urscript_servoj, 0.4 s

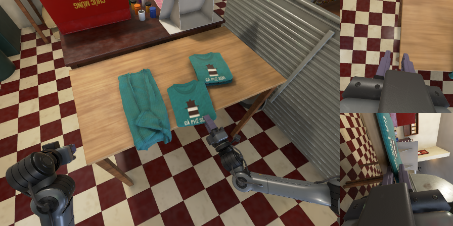R joints -5 52 -51 104 58 -3 -50, 490 -339 799, 100 -2 6, -6 2 100, 15. L joints 14 7 -13 118 28 -96 -20, 557 223 883, 57 -2 -82, -10 -99 -5, 28. Torso joints 327. Base. Head -25 58. Camera 223 -29 1446, 48 -22 -85, -42 -91 0
servoj([-0.0862, 0.9162, -0.8904, 1.8179, 1.0195, -0.0557, -0.8787]) # right
rq_move(213) # right
servoj([0.2416, 0.1240, -0.2281, 2.0513, 0.4911, -1.6708, -0.3432]) # left
rq_move(178) # left
set_torso([0.327])
set_base([0.000, 0.000, 0.0000])
set_head([-0.4360, 1.0109])

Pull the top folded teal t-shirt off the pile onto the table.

servoj([-0.0948, 0.9220, -0.8871, 1.8446, 0.9989, -0.1271, -0.8741]) # right
rq_move(172) # right
servoj([0.2396, 0.1254, -0.2276, 2.0547, 0.4912, -1.6728, -0.3433]) # left
set_base([0.000, 0.000, -0.0001])
